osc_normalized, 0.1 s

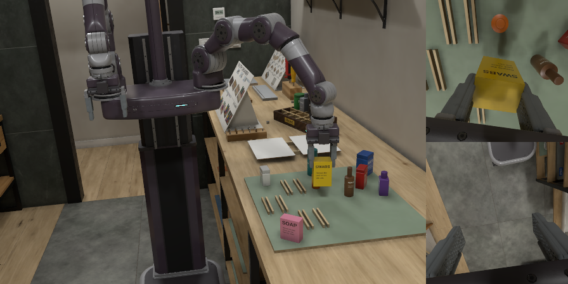R 308 -165 316, 0 0 -100, 0 100 0, 94. L 449 488 133, 1 1 -100, 21 98 1, 55. Base. Camera 1725 42 705, -94 8 -34, 11 99 -7

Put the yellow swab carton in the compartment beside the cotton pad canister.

[0.000, 0.000, 0.000, 0.000, 0.000, 0.000, -1.00, -0.067, 0.013, 0.118, 0.000, 0.000, 0.000, -0.05, 0.000, 0.000, 0.000]
